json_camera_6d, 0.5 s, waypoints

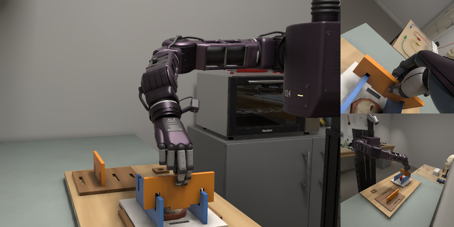R 18 124 771, 0 99 11, 30 11 -95, 4, tips 13 32 105, 20 49 105, 5 49 106, -8 35 50, -18 34 45. Base. Camera 356, 0 -99 -14
{"arm": {"position": [0.018, 0.124, 0.771], "rotation": [0.952, -0.030, 0.303, 0.305, 0.107, -0.946], "gripper": 0.004, "thumb": [0.013, 0.032, 0.105], "index": [0.020, 0.049, 0.105], "middle": [0.005, 0.049, 0.106], "ring": [-0.008, 0.035, 0.050], "little": [-0.018, 0.034, 0.045]}, "base": [0.000, 0.000, 0.000]}

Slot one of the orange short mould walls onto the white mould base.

{"arm": {"position": [0.018, 0.147, 0.773], "rotation": [0.952, -0.030, 0.303, 0.305, 0.106, -0.946], "gripper": 0.000, "thumb": [0.014, 0.040, 0.102], "index": [0.019, 0.045, 0.104], "middle": [0.005, 0.044, 0.104], "ring": [-0.008, 0.035, 0.049], "little": [-0.018, 0.034, 0.045]}, "base": [0.000, 0.000, 0.000]}
